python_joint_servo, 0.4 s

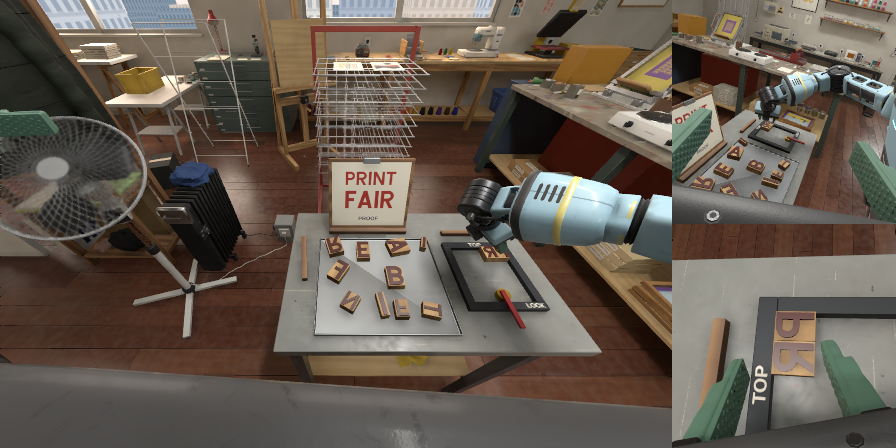R joints 104 42 -114 85 -120 87 123, 554 -405 72, 17 -59 -79, -95 -30 1, 58. L joints 37 46 41 132 -53 83 -7, 275 291 456, 36 -93 -7, -93 -36 -1, 110. Torso joints 496. Base. Camera 123 5 543, 71 4 -71, 6 -100 0
right.servo_j([1.823, 0.730, -1.988, 1.492, -2.099, 1.517, 2.146])
right.gripper.move(0.058)
left.servo_j([0.653, 0.799, 0.718, 2.311, -0.933, 1.442, -0.115])
left.gripper.move(0.110)
torso.move(0.496)
base.move(0.000, 0.000, 0.000)

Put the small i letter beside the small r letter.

right.servo_j([1.855, 0.803, -2.002, 1.655, -2.192, 1.402, 1.979])
